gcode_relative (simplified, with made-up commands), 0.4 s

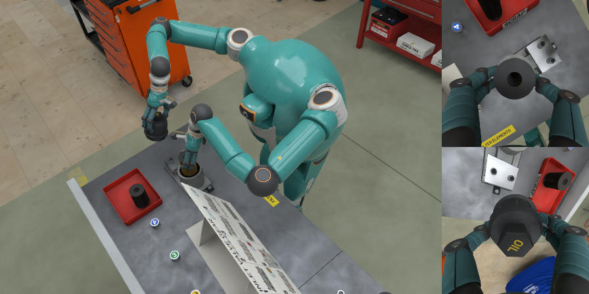R 458 -203 211, 33 3 -94, 86 40 32, 71, tips 0 -45 145, 12 43 146, -12 43 146. L 436 -31 144, 31 -19 -93, -54 -84 -1, 49, tips 0 33 145, 12 -33 146, -12 -33 146. Base. Camera 716 828 1202, -29 -59 -75, -83 55 -11

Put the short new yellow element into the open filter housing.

T1 G91 G1 X0.0 Y0.0 Z0.0 A0.0 B0.0 C0.0 S55.9
T2 G91 G1 X0.0 Y0.2 Z-21.4 A0.0 B0.0 C0.0 S34.2
